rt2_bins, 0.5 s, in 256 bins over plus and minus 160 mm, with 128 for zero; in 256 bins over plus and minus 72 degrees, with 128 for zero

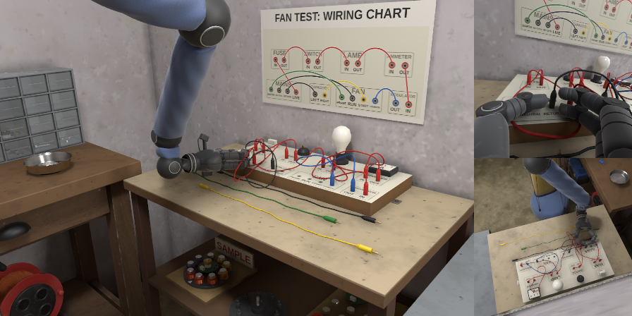R 946 -120 66, 94 -33 -8, -32 -94 7, 16, tips 0 -20 159, 15 18 160, -15 20 161. Base. Camera -93 -909 496, 75 58 -32, 60 -80 -4

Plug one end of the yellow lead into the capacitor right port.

0 79 158 151 134 144 128 209 128 124 129 128 134 128 128 132 127 128 128 128
